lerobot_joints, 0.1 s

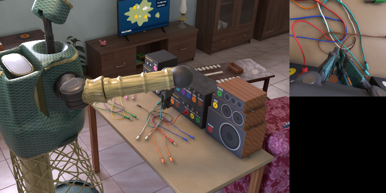R joints 103 34 58 104 96 64 -108, 722 -109 74, -1 0 -100, 12 99 0, 6. Torso joints 648. Base. Camera -526 -1670 1350, 49 70 -52, 83 -56 1
{"j1.pos": 102.8, "j2.pos": 33.8, "j3.pos": 57.8, "j4.pos": 103.6, "j5.pos": 95.7, "j6.pos": 63.9, "j7.pos": -107.9, "grip.pos": 5, "t1.pos": 648.4, "forward.pos": 0.0, "left.pos": 0.0, "turn_left.pos": 0.0}

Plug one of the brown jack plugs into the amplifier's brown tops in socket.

{"j1.pos": 101.7, "j2.pos": 33.2, "j3.pos": 57.8, "j4.pos": 101.8, "j5.pos": 95.4, "j6.pos": 63.4, "j7.pos": -114.3, "grip.pos": 0, "t1.pos": 648.5, "forward.pos": 0.0, "left.pos": 0.0, "turn_left.pos": 0.0}
